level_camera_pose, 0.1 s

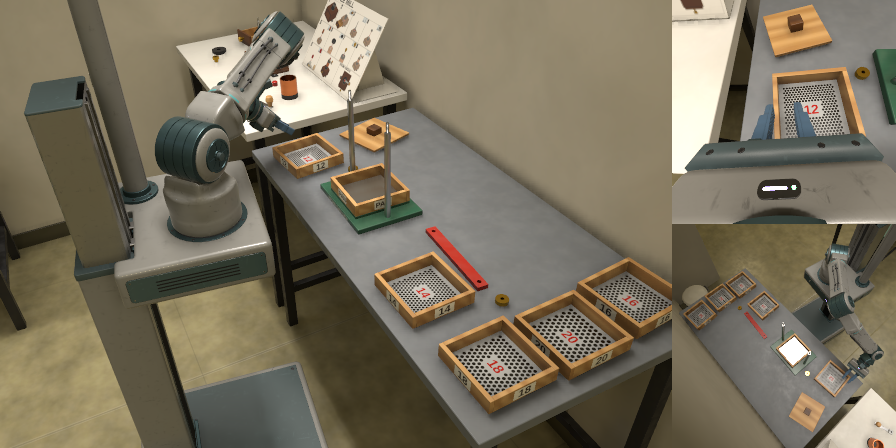R -190 851 1662, 64 67 37, 51 -1 -86, 28. Base. Camera 950, -3 59 81, 100 5 0
R452713665564567537551499414028 B500500500

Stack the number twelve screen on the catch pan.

R450718669564567538551500414028
